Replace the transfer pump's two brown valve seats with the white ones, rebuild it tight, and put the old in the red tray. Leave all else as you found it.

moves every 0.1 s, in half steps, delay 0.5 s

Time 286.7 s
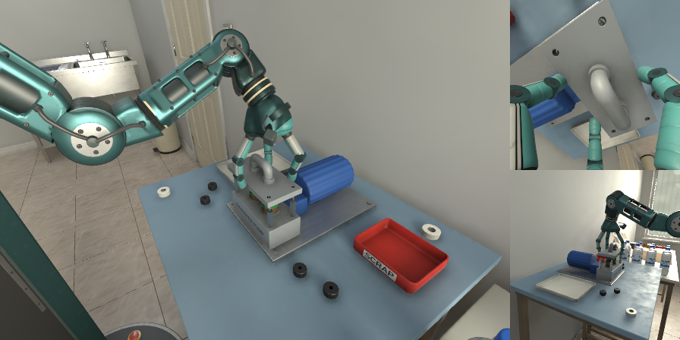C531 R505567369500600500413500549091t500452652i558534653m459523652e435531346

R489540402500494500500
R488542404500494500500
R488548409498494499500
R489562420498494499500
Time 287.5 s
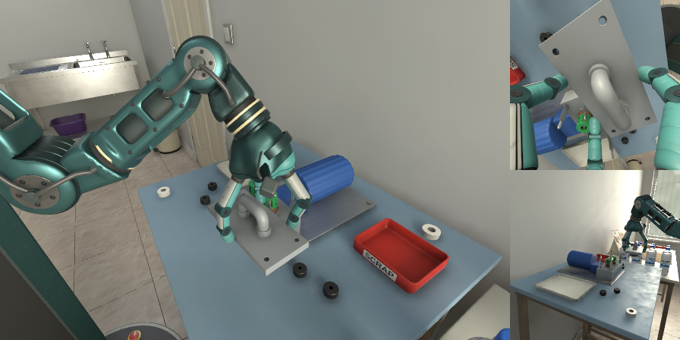C531 R500569331500600501409499541091t500453652i559534653m460523652e426540327

R499540497
R500518500
hold
R500498500
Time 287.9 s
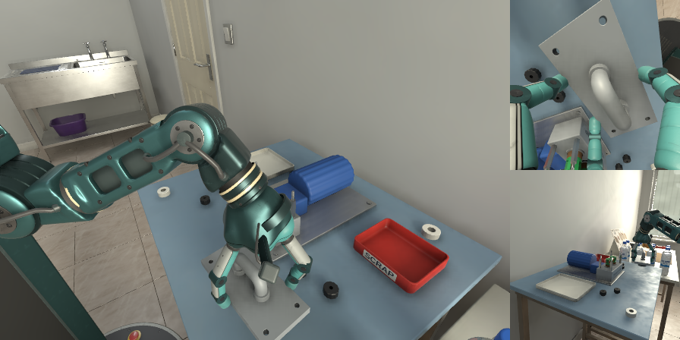C531 R498585316500600501407499537090t500453652i559534652m460523652e418543321

hold
R500500500t500506500i480489501m513493498
Rt500502500i493496501m505498500
Rt500499500i501500500m499500500
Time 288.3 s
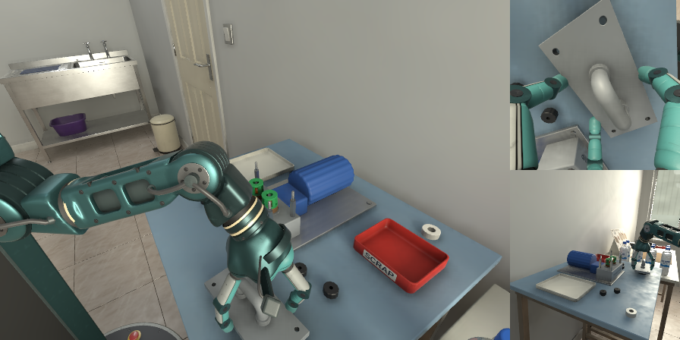C531 R498595315500600500407500537090t500453652i559534652m460523652e416544320

Rt500498500m499501500
Rt500498500i501500500m498501500
Rt500497500i501500501m498501500
Rt500493500i504502501m493504500
Rt500484500i509505500m485509500
Rt500480500i510506499m482510500
Rt500483500i507504500m484509500
Rt500490500
hold
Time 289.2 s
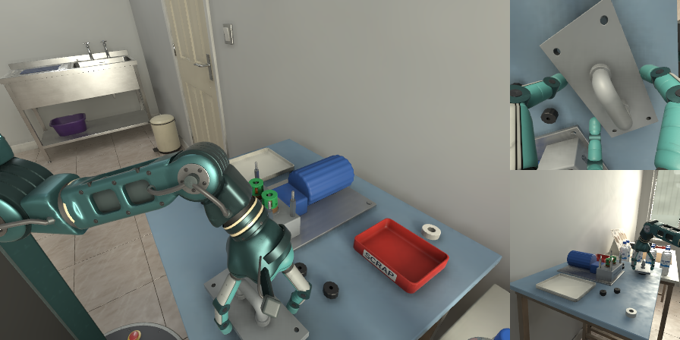C531 R498595315500600500407500537096t500451652i562536652m458524652e416544320

hold
Ri499499500
R500498500i497499500
R500488500i497498500
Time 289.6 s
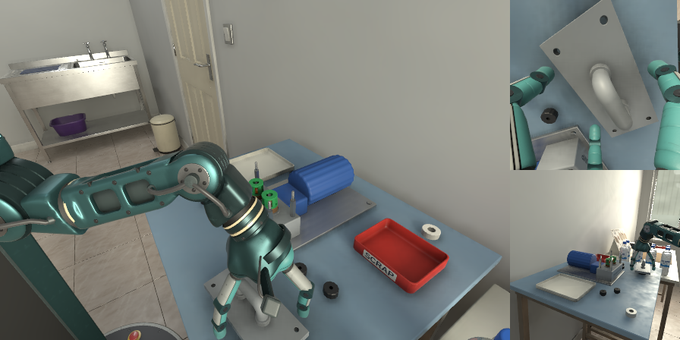C531 R498595315500600500407500537130t500431652i572542652m441534653e416544320

R500476500i496498500
R500468500i496498499
R500464500i496498499
R500476500i497498500
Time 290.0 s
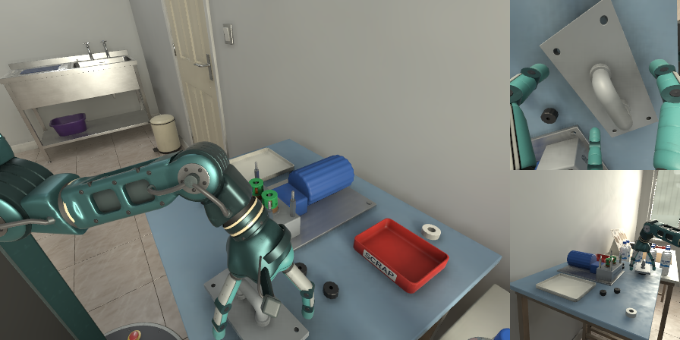C531 R498595315500600500407500537136t500427652i572542653m437537653e416544320

Ri497498500
Ri498499500
hold
R500498500t500502500i498499500m502499500
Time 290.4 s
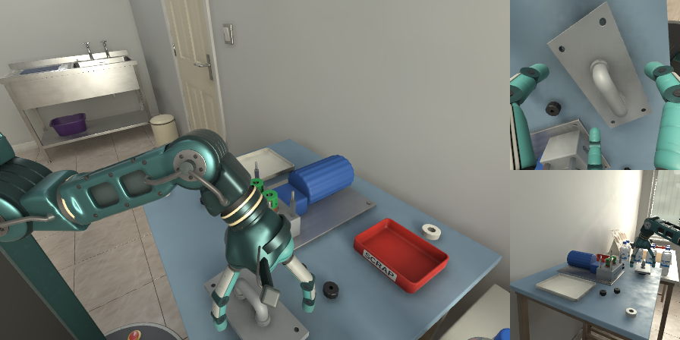C531 R498589315500600500407500537132t500427652i567539653m437537653e417544320

R500484500t500507500i494496500m507496500
R500468500t500511500i490494500m510494500
R499462502t500510500i490494500m510494500
R499460502502502501500t500507500i490494500m510494500
R502458505t500505500i490494500m510494500
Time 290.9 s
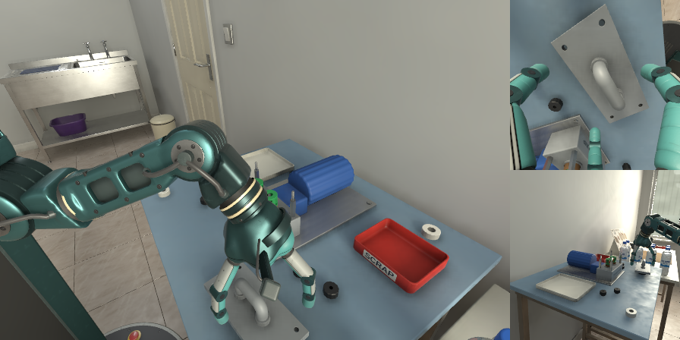C531 R498587315500600500407500537130t500427652i563537652m437537653e417543320

R502458510500502500500t500504500i490494500m510494500
R502460514499504502500t500506500i490494500m510494500
R502462519499506502500t500508500i490494500m510494500
R502466526500508500500t500509500i490494500m510494500
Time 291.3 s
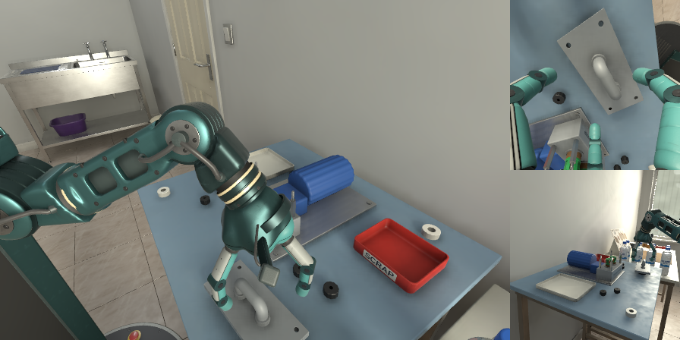C531 R498581315500600500407500537107t500438652i553531652m447531653e419543320

R504474531500510500500t500509500i490494500m510494500
R506482537500512500500t500512500i490494500m510494500
R504488540500512500500t500512500i495497500m505497500
R504494540500512500500t500512500i495497500m505497500
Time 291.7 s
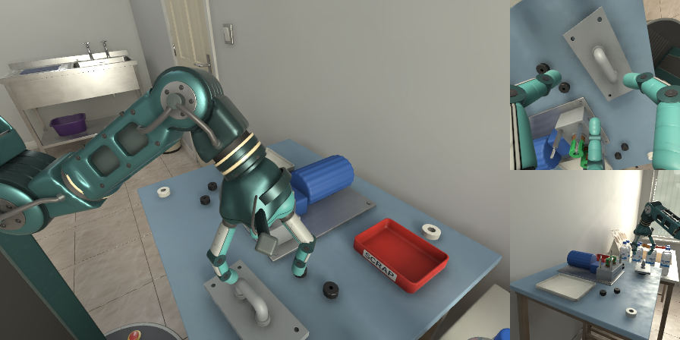C531 R499571318500600500408500539085t500444653i542524652m458524653e422542321

R506496541500514500500t500502500i498499500m502499500
R506500541500514500500t500504499i491495498m509495498
R505502543500512500500t500503500i499499500m501500500
R505500543500512500500t500505500
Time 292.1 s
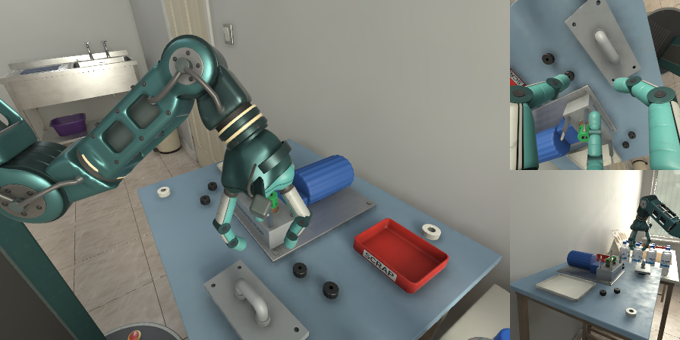C531 R500566325500600500412500547058t500457653i530517653m470517653e426540324

R503500542502514501500t500504501
R503500542502514501500t500503500
R505500543500514500500
R505502543500512500500
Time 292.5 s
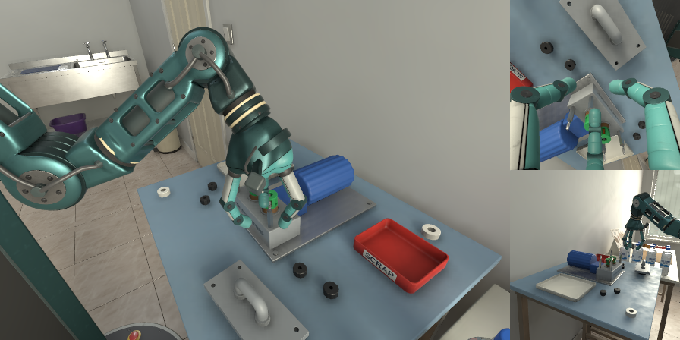C531 R501566334500600500417500555045t500464652i525514652m476514652e429538329

R506502541500512500500
R504504540500514500500
R504506540500512500500
R504512540500512500500
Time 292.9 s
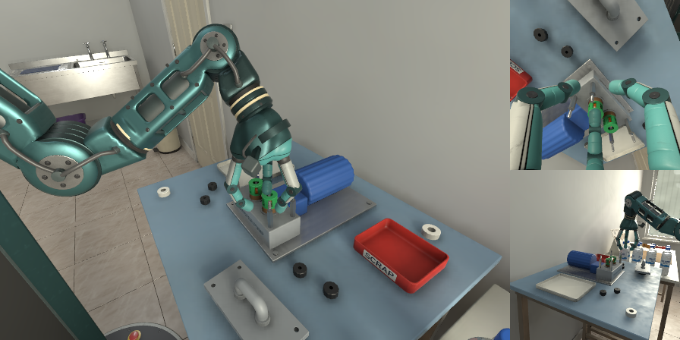C531 R502566344500600500423500564044t500469653i526515652m474515653e431536334

R506518537500512500500
R503528529500510500500
R502534521500506500500
R501536512
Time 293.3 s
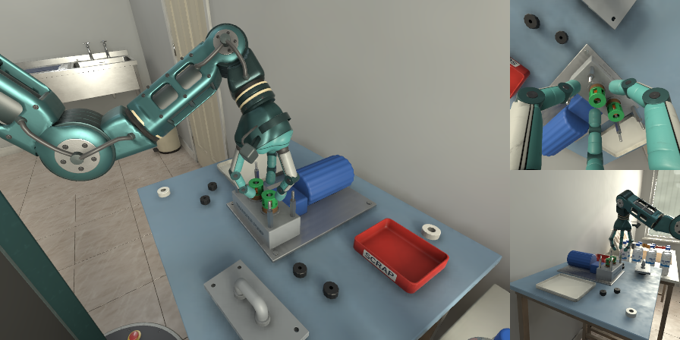C531 R503567353500600500430500571044t500469652i526515652m474515653e434533339

R501532503
R498520499
hold
hold
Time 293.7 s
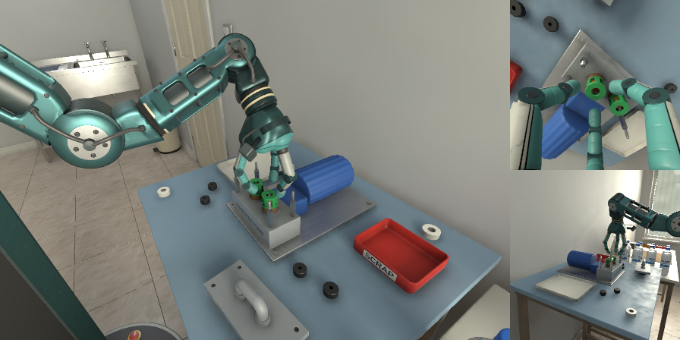C531 R504572360500600500435500576044t500469652i526515652m474515653e436531344

R500500500
Rt500503500i498499500m503499500
Rt500505500i496498500m504497500
Rt500505500
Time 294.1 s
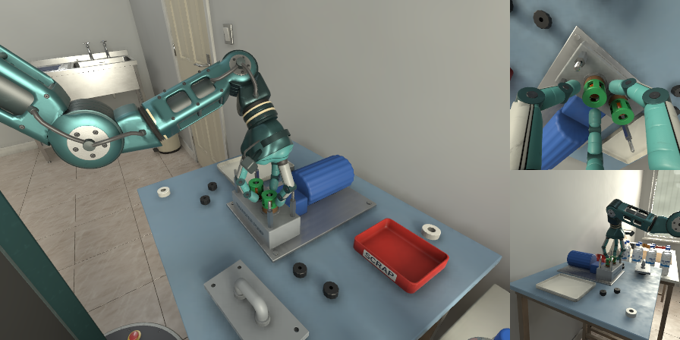C531 R504577361500600500436500577044t500469652i526515652m474515653e435531344

Rt500505500i496498500m505497500
Rt500505500i496498500m504497500
Rt500505500i496498500m505497500
Rt500501500i496497500m501500500
Rt500503499i497498499m504498499
Rt500507497i492495496m509495496
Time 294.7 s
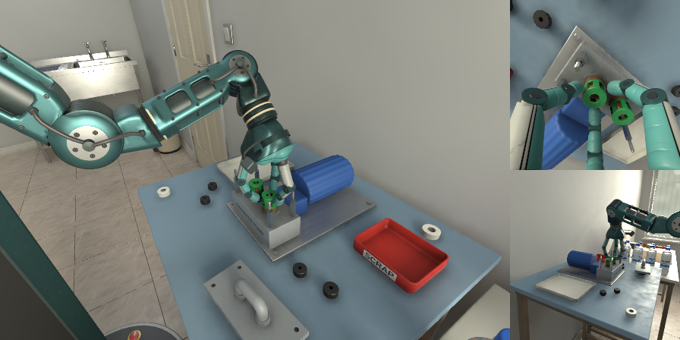C531 R504577361500600500436500577037t500474652i523514652m477513653e435531344

Rt500511496i488493494m514492494
R500498500t500508497i491495496m511494495
R500484500i491495496
R498464499
R495444497502500501500
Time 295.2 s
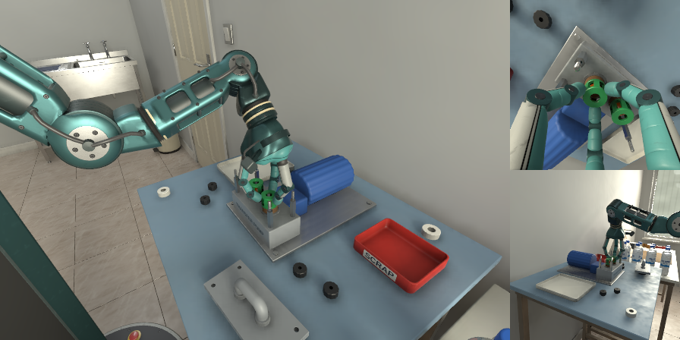C531 R504577361500600500436500577030t500477653i520512653m479512653e435531344

R487438491
R464476477500502500500
R441524465t500509496i490494495m511493494
R431550460t500510495i488493494m513492493
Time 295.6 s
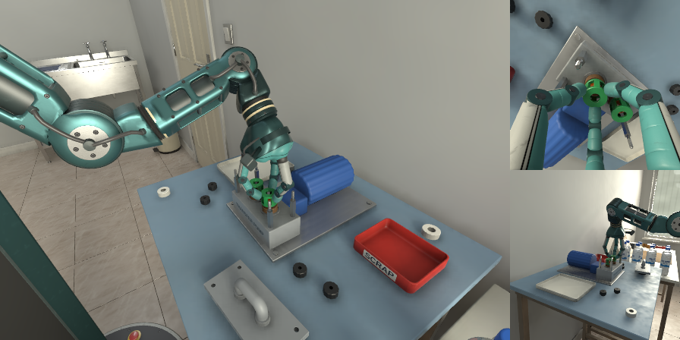C531 R504575361500600500436500577028t500478653i520511652m480511653e436531344

R432560461t500510496m512492494
R439566465
R446572470
R464574482
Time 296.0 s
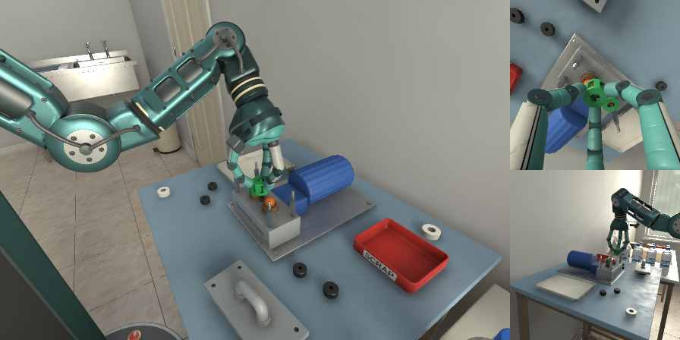C531 R498567358500600500436500577028t500478653i520511652m480511653e434532343

R486570493
R496556498500502500500
R500538500
R500518500t500511495m513492493
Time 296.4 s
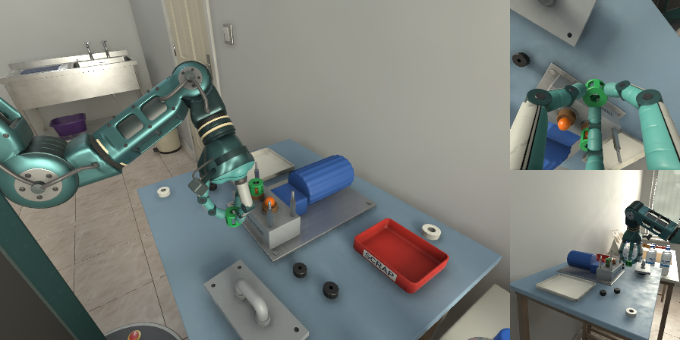C531 R484581349500600500436500577028t500478652i520511652m481511652e419542335

Rm513492493
Rm513491493
Ri487492494
Rt500508497i490494496m510493496
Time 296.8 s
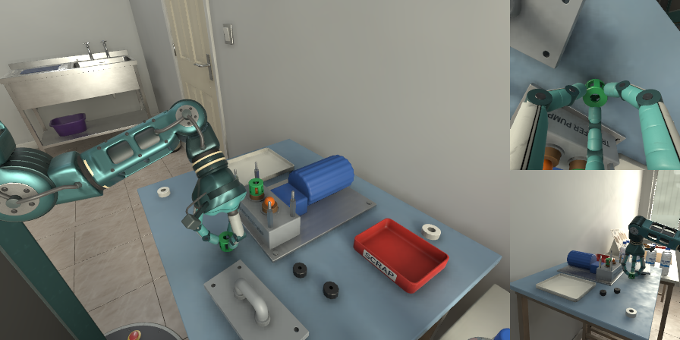C531 R480594348500600500437500578028t500478652i520511652m481511652e412544331

Rt500503499i497498499m503498499
Rt500499500i501500500m499500500
Rt500499500i501501500
Rt500498500i502501500m499501500
Rt500498500i502501500m498501500
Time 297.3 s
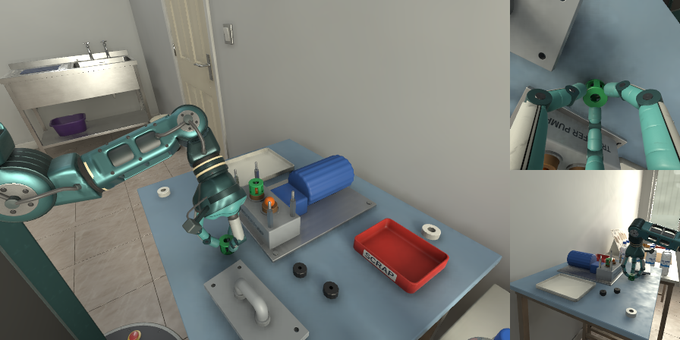C531 R480596348500600500437500578028t500478652i520511652m481511652e411544331

Rt500496500i503502500m496502500
hold
Rt500497500
hold
R500496500
R500480500
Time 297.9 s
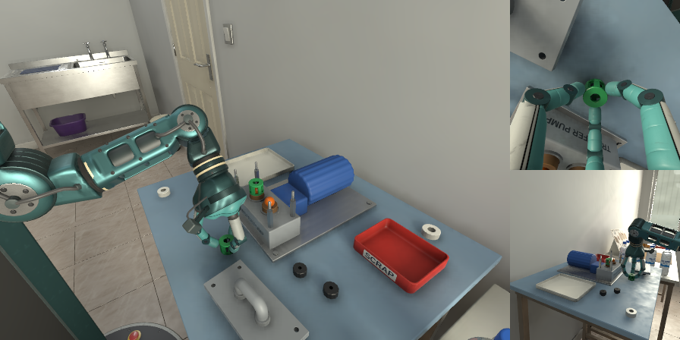C531 R480596348500600500437500578033t500475653i522513653m478513653e411544331

R503460504
R508438511
R513422522
R527424543499502502500
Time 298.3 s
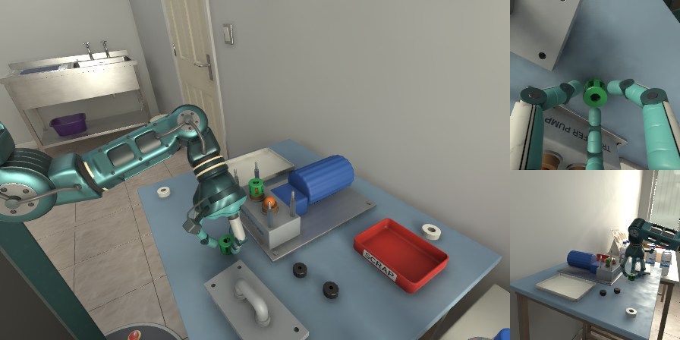C531 R480596348500600500437500578040t500472653i524514653m475514653e411544331

R546436559499504502500
R568448551500506500500
R582464533500506500500
R576502514500504500500
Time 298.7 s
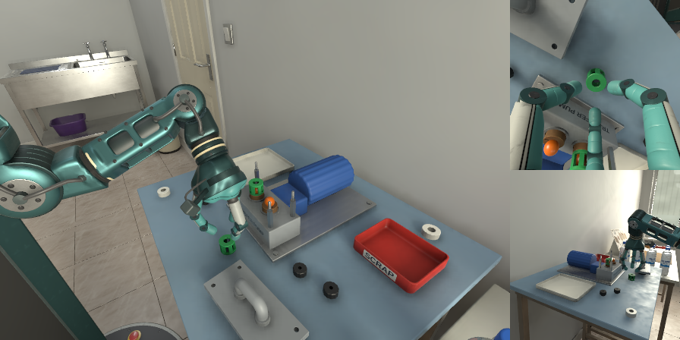C531 R482585349500600500437500578040t500471653i524514653m475514653e413544332

R557538502500504500500
R530550498
R510542498
R500524500
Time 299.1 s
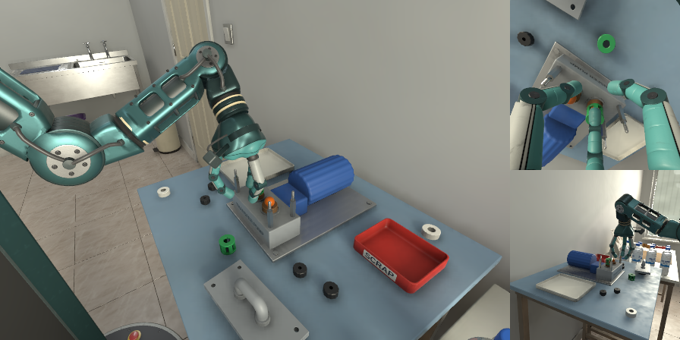C531 R493572360500600500440500580040t500471653i524514653m475514653e427537341

R497508501501500498500
hold
hold
Rt500503500i497498500m503498500
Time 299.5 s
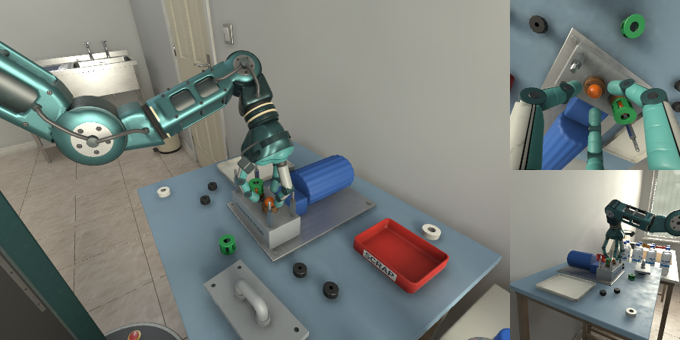C531 R504579361499600500442500581040t500471653i524514653m475514653e437530345

Rt500505500i495497500m505497500
Rt500505500
Rt500505500i495497500m505497500
Rt500505500i495497500m505497500
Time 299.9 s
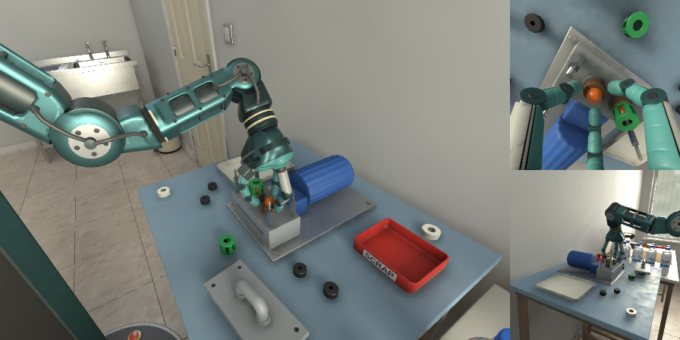C531 R504581361500600500442500581040t500471653i524514653m475514653e436531344

Rt500505500i495497500m505497500
Rt500505500i495497500m505497500
Rt500505500i495497500m505497500
Rt500501500i497498500m501499500
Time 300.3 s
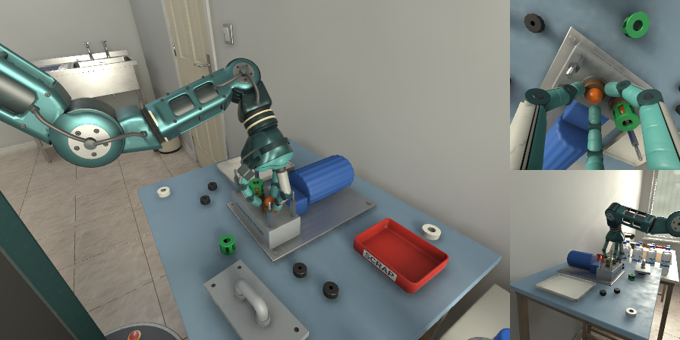C531 R504581361500600500442500581031t500476653i520512653m479512653e436531344

Rt500503498i495497497m505497497
Rt500507496i491495494m510494494
hold
R500498500m509495495
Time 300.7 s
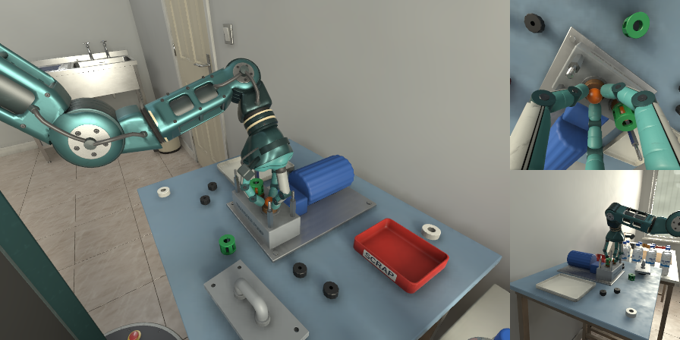C531 R504581361500600500442500581019t500482653i515509653m484509653e436531344

R500484500
R497468496i492495496
R487452491
R471446483
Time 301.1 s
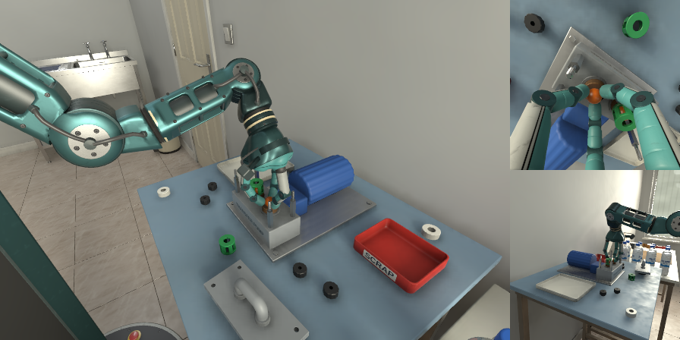C531 R504581361500600500442500581017t500483652i514508652m485509653e436531344

R447468471
R429500459
R422522455
R427532458500502500500
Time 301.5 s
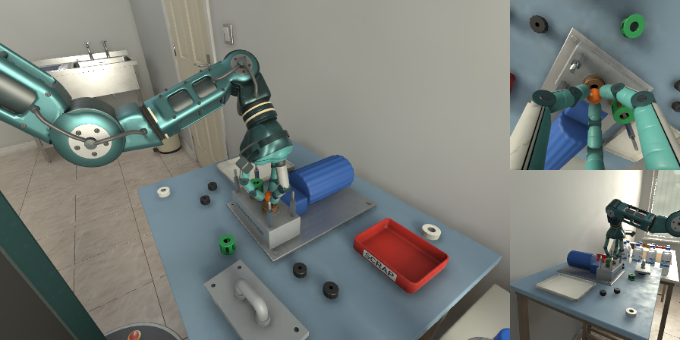C531 R503576361500600500442500581017t500483652i514508652m485508652e436531344

R447548468
R469560482
R486554493
R496538498
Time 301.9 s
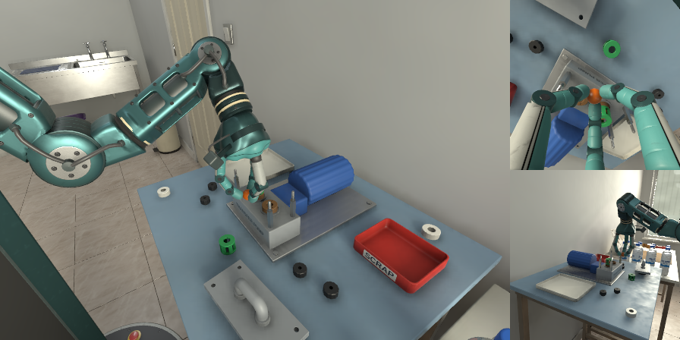C531 R491571354500600500442500581017t500483652i514508652m485508652e428537340

R500520500
hold
hold
hold
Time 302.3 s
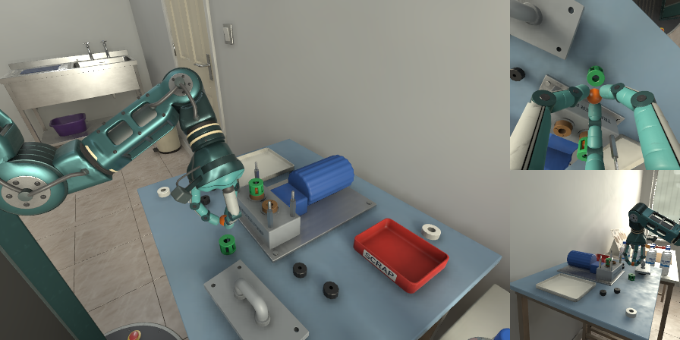C531 R480582348500600500442500582017t500483652i514508652m485508652e415543333

R500510500
R499520502
R497522501
R498522499
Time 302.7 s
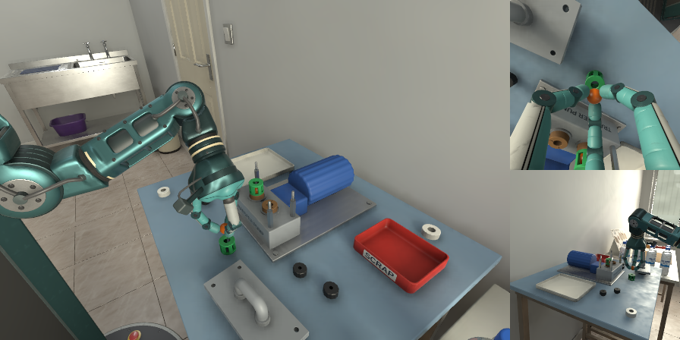C531 R480586348500600500442500582017t500483652i514508652m485508652e413544332

R500518500
R500512500
R500506500
hold
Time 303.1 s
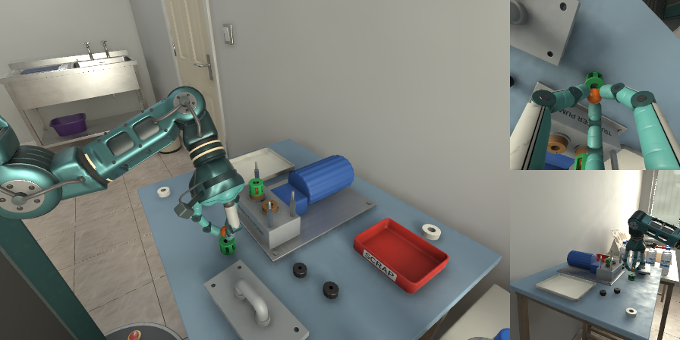C531 R480589348500600500442500582017t500483652i514508652m485508652e413544332

hold
Rt500505498i494496497m506496497
Rt500502499i498499499m502499499
Rt500499500i501500500m499500500
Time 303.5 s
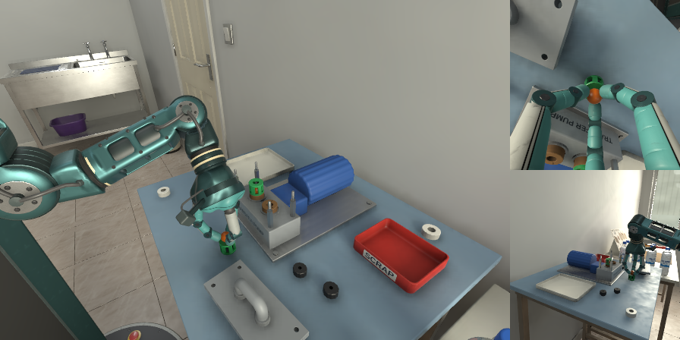C531 R480592348500600500442500582017t500483652i514508652m485508652e412544331

Rt500499500i501501500
Rt500498500i502501500m499501500
Rt500498500i502501500m498501500
Rt500494500i505503500m495503500
Rt500489500i510506500m490506500
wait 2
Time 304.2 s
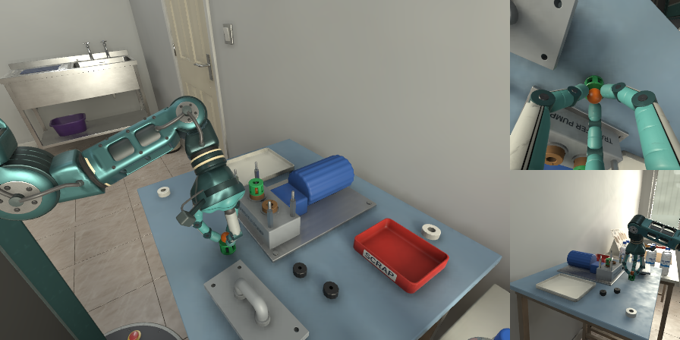C531 R480592348500600500442500582020t500481652i515509652m484509653e412544331

hold
hold
R500498500
R500482500
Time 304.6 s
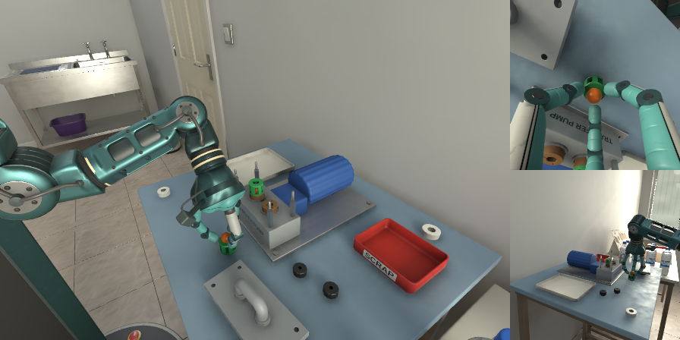C531 R480592348500600500442500582035t500473652i522513652m478513653e412544331

R501464503
R508444511
R517432524
R530434547
R542444567
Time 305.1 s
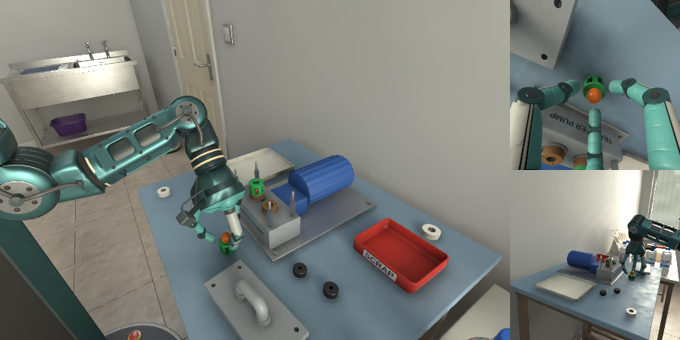C531 R480592348500600500442500582044t500469652i526515652m473515653e412544331

R549454575499502502500
R550464577
R542492567
R533522550
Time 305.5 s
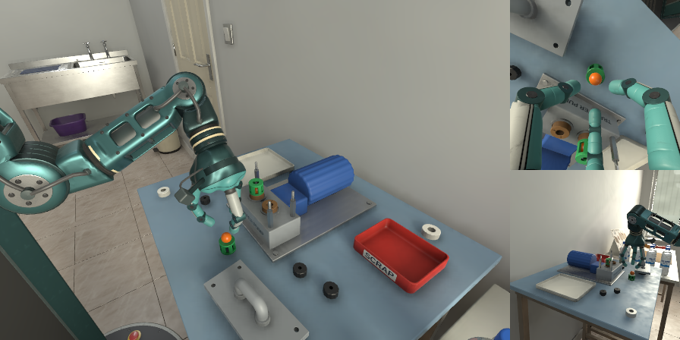C531 R482581350501600500442500582044t500469652i526515652m473515653e416543334

R518536527
R505534507
R500520500
hold
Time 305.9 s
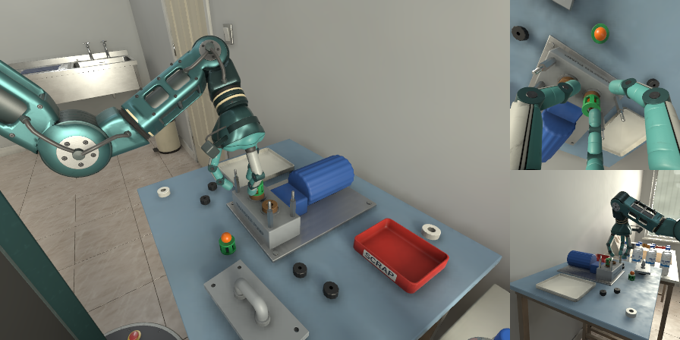C531 R492570366500600500443500582044t500469652i526515652m473515653e430534346

hold
Rt500503500i498499500m503498500
Rt500505500i496497500m505497500
hold
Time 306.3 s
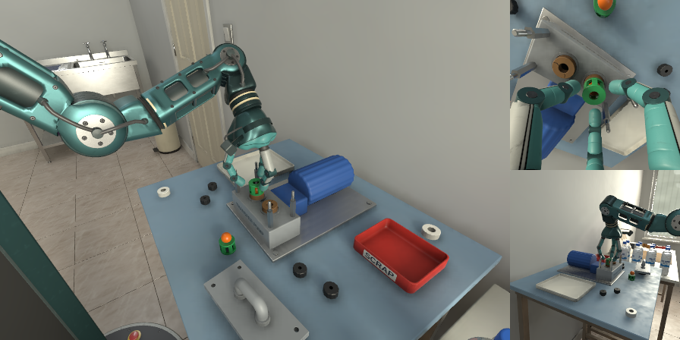C531 R496576373499600499443500582044t500469652i526515652m473515653e434530350

Rt500505500i496497500m505497500
Rt500505500i496497500m505497500
Rt500505500i496497500m505497500
Rt500501500i495497500m501499500
